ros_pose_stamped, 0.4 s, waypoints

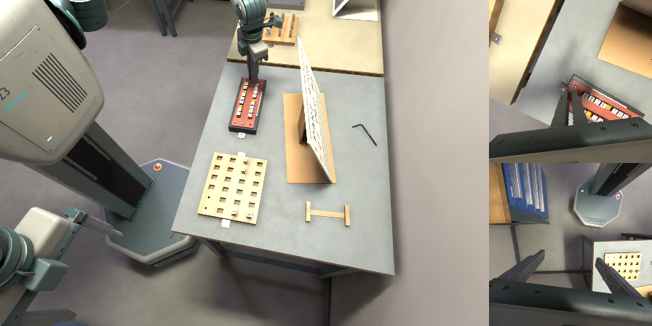R 393 -260 1074, 0 0 -100, 0 100 0, 128. L 416 466 850, 0 0 -100, 74 -67 0, 9. Base. Camera 677 -181 1540, -21 40 -89, 93 37 -5
right_pose: {position: {x: 0.3932, y: -0.2602, z: 1.0740}, orientation: {x: 0.000, y: -1.000, z: 0.001, w: 0.001}}
right_gripper: {position: 0.1280}
left_pose: {position: {x: 0.4163, y: 0.4661, z: 0.8503}, orientation: {x: -0.915, y: -0.404, z: 0.000, w: 0.001}}
left_gripper: {position: 0.0086}
base: {forward: 0.0000, left: 0.0000, turn_left: 0.000}

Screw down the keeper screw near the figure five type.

right_pose: {position: {x: 0.3932, y: -0.2602, z: 1.0739}, orientation: {x: 0.000, y: -1.000, z: 0.000, w: 0.001}}
left_pose: {position: {x: 0.4165, y: 0.4659, z: 0.8503}, orientation: {x: -0.993, y: 0.119, z: 0.001, w: 0.000}}
left_gripper: {position: 0.0004}
base: {forward: 0.0000, left: -0.0001, turn_left: 0.000}
